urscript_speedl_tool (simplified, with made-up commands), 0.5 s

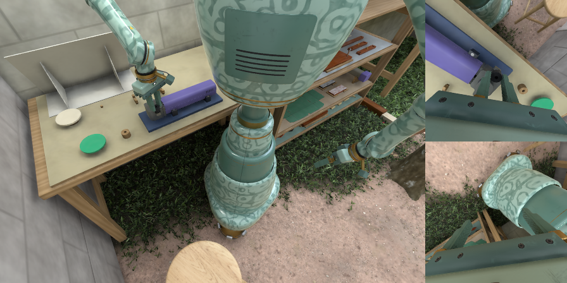R 478 764 505, -40 89 22, -89 -32 -31, 110. L -221 531 617, 0 100 0, -54 0 -84, 23. Base. Camera 1408, -1 77 64, 100 1 0

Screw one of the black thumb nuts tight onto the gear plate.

right: speedl(in_tool([0.000, 0.000, 0.000, 0.00, 0.00, 0.00]), a=5)
right: rq_move(0)
left: speedl(in_tool([0.000, -0.001, 0.000, -0.01, 0.00, -0.02]), a=5)
left: rq_move(166)
set_base([0.000, 0.000, 0.000])
